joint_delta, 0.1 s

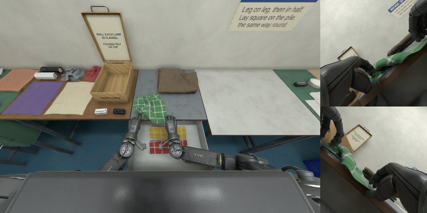R joints 16 31 -80 101 -74 -67 106, 426 -41 785, 78 12 -62, 61 9 78, 14, tips 13 24 105, 18 51 105, 3 50 105, -10 49 102, -23 53 92. L joints -20 23 -29 109 -92 -26 104, 425 123 788, 74 -11 -66, -65 9 -75, 27, tips 13 -29 104, 18 -68 105, 4 -70 105, -10 -38 102, -23 -41 92. Torso joints 730. Base. Head 0 56. Camera 122 0 1388, 56 0 -83, 0 -100 0

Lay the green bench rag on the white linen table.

R499501500505500499497490t500506500i500495500m500495500r500495500l500495500 L500500500500500500500497t500497500i500500500m500500500r500500500l500501500 B500500500 E499500
